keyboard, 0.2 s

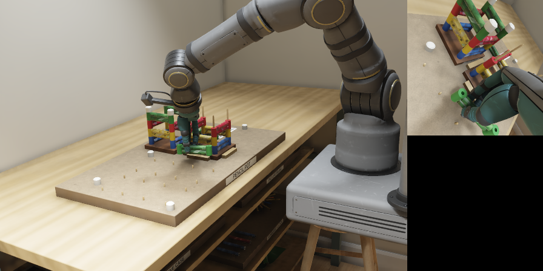R -52 360 1030, -3 99 -12, 21 12 97, 7, tips 13 29 105, 17 49 106, 3 48 105. Base. Camera 1230, -1 31 95, 100 5 0

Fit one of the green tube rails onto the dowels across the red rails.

> d4 r42 w11 e2 x7
